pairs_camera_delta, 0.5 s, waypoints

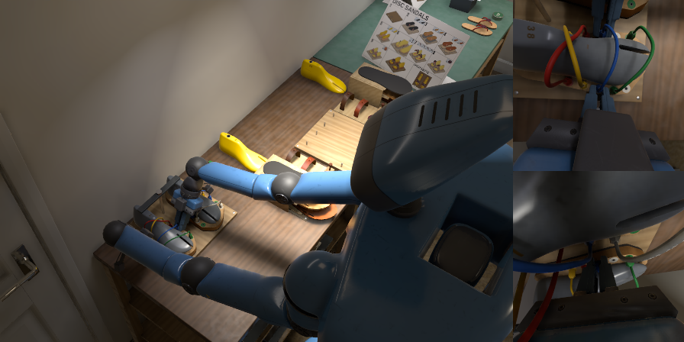R -260 186 1726, -31 88 38, 81 45 -39, 11. L -332 257 1662, 33 34 88, 73 49 -46, 11. Base. Camera 2285, 0 -67 -75

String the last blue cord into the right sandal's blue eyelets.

R: position x=+1 y=+0 z=+0 rotation rx=+0.0 ry=+0.4 rz=-0.4 grip=-11 | L: position x=+1 y=+0 z=+0 rotation rx=+0.0 ry=+0.1 rz=+0.0 grip=-10 | base forward=+0 left=+0 turn_left=+0.0
